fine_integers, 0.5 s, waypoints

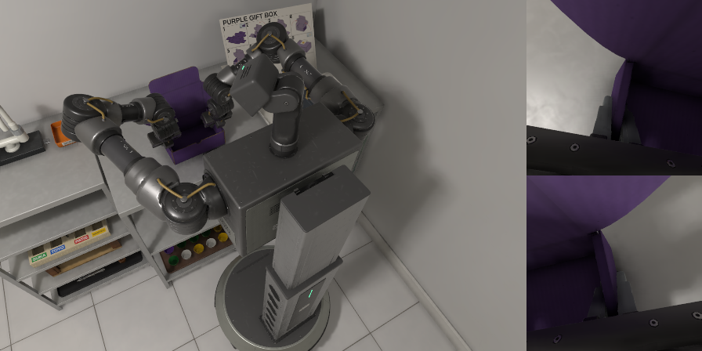R 563 -47 31, 45 -2 -89, -4 -100 0, 9. L 571 163 39, 48 -2 -88, -2 -100 1, 8. Base. Camera -370 346 1091, 47 -33 -82, -54 -84 3
56307,-4650,3101,30472,-653,7246,923,57066,16339,3899,30311,-229,7769,835,0,0,0

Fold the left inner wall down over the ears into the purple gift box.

56492,-4643,2638,30307,-643,7802,689,57359,16900,2834,32106,-1076,8303,817,6,0,12
